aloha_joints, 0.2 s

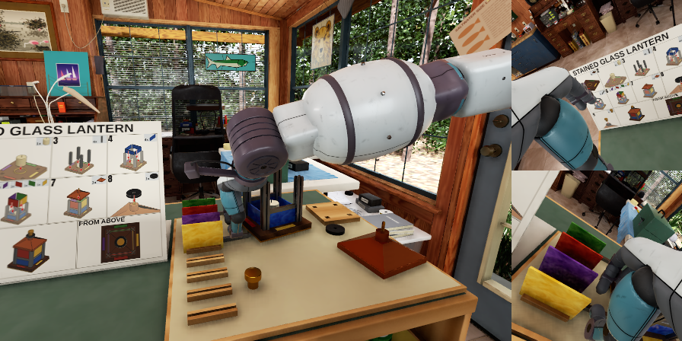R joints -28 130 60 116 56 -73 94, 785 -241 38, 10 -4 -99, 93 -36 10, 8, tips 24 38 134, 27 79 135, 8 54 93. L joints 143 45 -69 103 78 -100 55, 739 171 348, 0 0 -100, -100 0 0, 119, tips 22 14 152, 30 -130 154, 6 -130 154. Torso joints 281. Base. Camera 319 20 311, 79 -55 -26, -57 -82 0
[2.503, 0.790, -1.202, 1.805, 1.363, -1.739, 0.953, 1.00, 0.022, 0.014, 0.152, 0.030, -0.130, 0.154, 0.006, -0.130, 0.154, -0.482, 2.260, 1.043, 2.022, 0.982, -1.271, 1.643, 0.07, 0.024, 0.038, 0.134, 0.027, 0.079, 0.135, 0.008, 0.054, 0.093, 0.281, 0.000, 0.000, 0.000]

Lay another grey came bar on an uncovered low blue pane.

[2.503, 0.790, -1.202, 1.805, 1.363, -1.740, 0.954, 1.00, 0.022, 0.014, 0.152, 0.030, -0.130, 0.154, 0.006, -0.130, 0.154, -0.500, 2.264, 1.032, 2.022, 0.957, -1.259, 1.661, 0.07, 0.024, 0.038, 0.133, 0.027, 0.079, 0.135, 0.008, 0.054, 0.093, 0.281, 0.000, 0.000, 0.000]
